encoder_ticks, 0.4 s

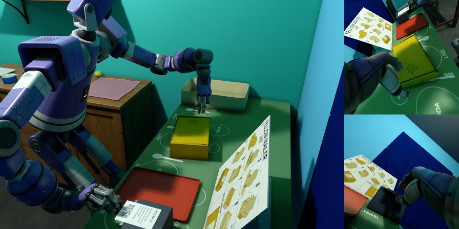R joints 30 77 -79 98 -88 -96 158, 360 -427 839, 94 -10 -34, 34 -4 94, 18, tips 15 30 125, 24 63 125, 6 63 125, -10 40 66. L joints 72 40 -35 96 75 -91 -38, 509 187 898, -5 17 -98, -27 95 18, 71, tips 15 -4 125, 24 -90 125, 7 -90 125, -10 -40 66. Torso joints 413. Base. Camera 679 -955 1461, -23 85 -47, 97 25 -2
2385,2928,1145,3164,1044,957,3846,18,15,30,125,24,63,125,6,63,125,-10,40,66,2872,2507,1653,3135,2898,1011,1610,71,15,-4,125,24,-90,125,7,-90,125,-10,-40,66,413,0,0,2048

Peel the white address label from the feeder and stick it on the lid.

2405,2924,1164,3149,1054,996,3854,18,15,30,125,24,62,126,6,63,125,-10,40,66,2872,2508,1653,3135,2899,1011,1610,70,15,-4,125,24,-90,125,7,-90,125,-10,-40,66,413,0,0,2048
